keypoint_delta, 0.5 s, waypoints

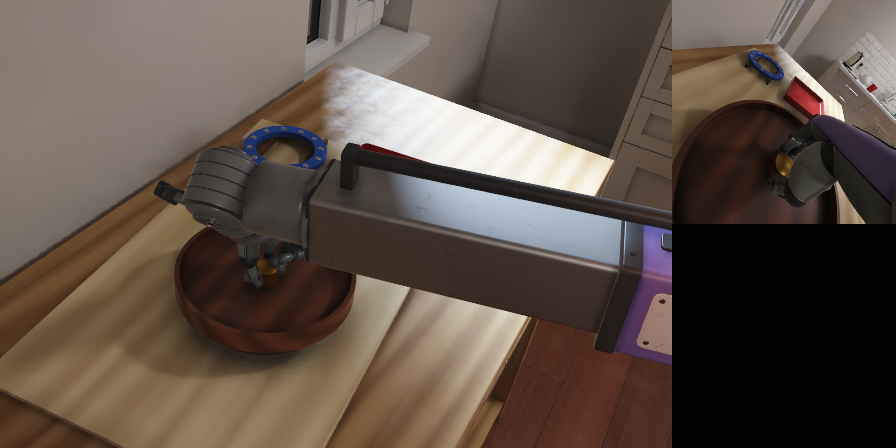R -27 636 696, 0 100 0, 50 0 87, 21, tips 15 29 122, 24 64 123, 6 66 123, -8 31 76, -18 32 68. Base. Camera 1484, 6 62 78, 100 -10 0

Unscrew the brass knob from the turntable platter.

R501499500536500513466500484t501521492i498486497m500490496r500498493l502499492
